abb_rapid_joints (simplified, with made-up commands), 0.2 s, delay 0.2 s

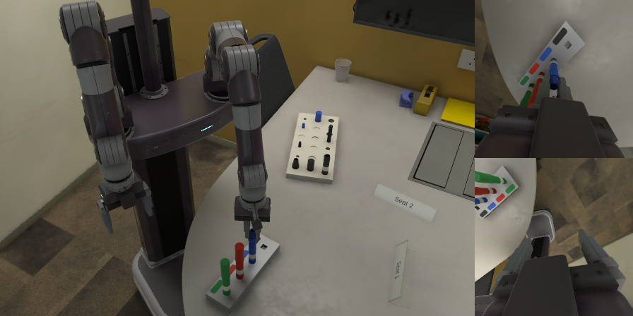R joints 15 4 27 118 0 30 -15, 342 -264 318, 0 0 -100, 0 -100 0, 94. L joints -21 39 34 81 -1 25 165, 444 40 165, 1 1 -100, 61 80 1, 18. Torso joints 809. Base. Camera 1148 -443 1184, -64 40 -65, 54 84 -1
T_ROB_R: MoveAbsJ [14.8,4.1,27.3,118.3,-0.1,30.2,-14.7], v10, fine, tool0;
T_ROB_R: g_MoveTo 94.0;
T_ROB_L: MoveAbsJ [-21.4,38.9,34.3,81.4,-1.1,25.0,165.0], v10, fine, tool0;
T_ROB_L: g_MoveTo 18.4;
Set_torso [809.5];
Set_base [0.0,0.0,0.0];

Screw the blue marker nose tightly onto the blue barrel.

T_ROB_L: MoveAbsJ [-21.4,40.6,34.7,80.5,-1.1,23.8,165.1], v40, fine, tool0;
T_ROB_L: g_MoveTo 0.1;
Set_base [0.0,0.1,0.0];
